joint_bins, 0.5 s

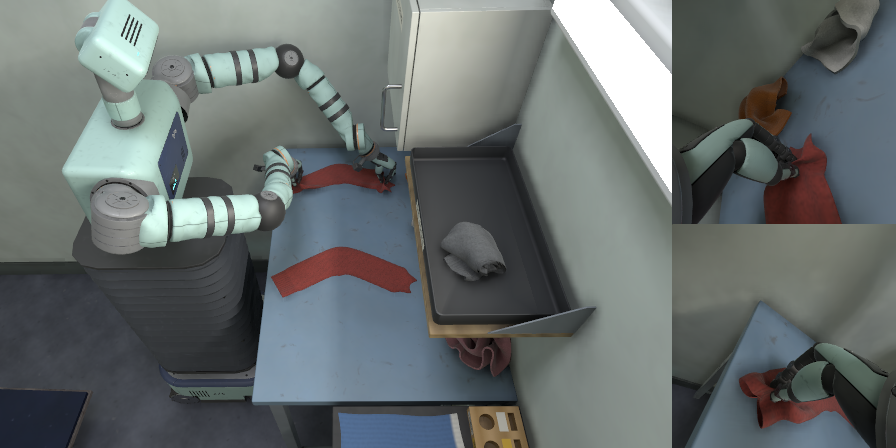R joints 78 -7 -92 71 58 -49 58, 328 257 24, 0 0 -100, 39 92 0, 0, tips 10 32 106, 18 41 105, 4 45 106. L joints 87 44 -122 69 60 -27 94, 623 256 23, 0 1 -100, -100 -3 0, 0, tips 12 -31 105, 17 -43 105, 3 -43 106. Torso joints 286. Base. Camera 485 -786 1072, -2 63 -77, 100 0 -2

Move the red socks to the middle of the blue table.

133 173 135 196 126 104 152 0 128 128 128 128 128 128 128 128 128 148 120 133 148 144 99 142 2 128 128 128 128 128 128 128 128 128 128 128 128 128
